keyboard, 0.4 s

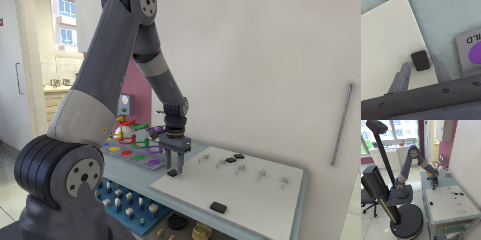R -9 351 704, 0 100 -1, -78 0 62, 44. Base. Camera 383, 1 24 97, 100 -4 0

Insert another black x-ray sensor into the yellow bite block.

> a1 f8
